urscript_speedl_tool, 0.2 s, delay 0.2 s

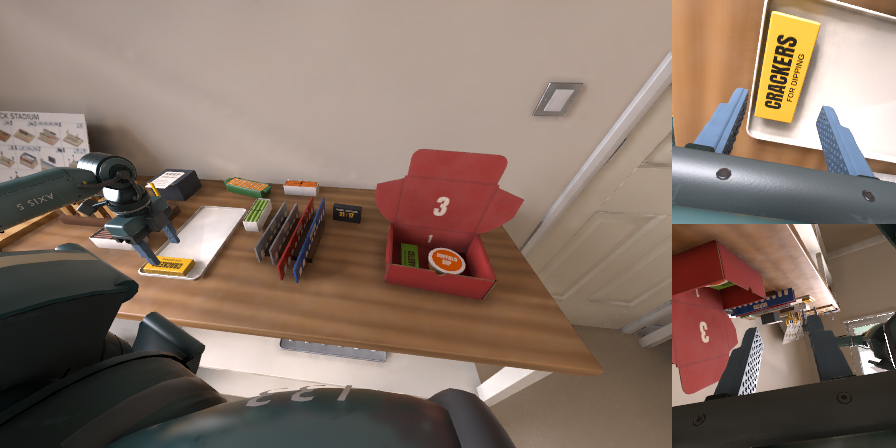R 466 272 126, -81 51 30, -35 0 -94, 40. L -422 400 382, 0 100 0, 12 0 99, 61. Base. Head 27 40. Camera 475, 0 64 77, 100 0 0

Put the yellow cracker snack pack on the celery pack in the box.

speedl(in_tool([0.000, 0.000, 0.000, 0.00, 0.00, 0.00]), a=5) # right
rq_move(161) # right
speedl(in_tool([0.004, -0.001, 0.082, 0.00, 0.00, 0.00]), a=5) # left
rq_move(113) # left
set_base([0.000, 0.000, 0.00])
set_head([0.00, 0.00])
